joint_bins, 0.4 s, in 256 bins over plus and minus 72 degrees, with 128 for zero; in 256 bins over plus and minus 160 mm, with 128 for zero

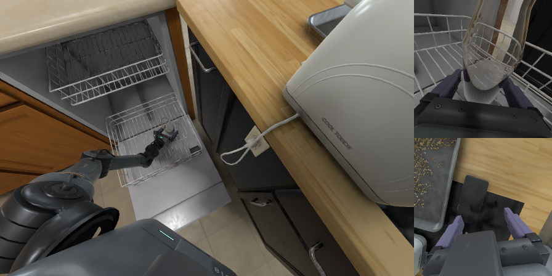R joints 155 2 117 77 73 57 -158, 465 -524 995, 23 -4 -97, -14 -99 1, 94. L joints 9 42 -76 53 50 -4 -102, 448 457 257, 92 10 -38, 10 -99 0, 94. Torso joints 137. Base. Camera 210 26 1165, 32 17 -93, 48 -88 0

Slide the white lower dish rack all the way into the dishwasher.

128 128 128 127 128 128 128 255 119 152 124 172 135 114 114 255 128 128 128 128
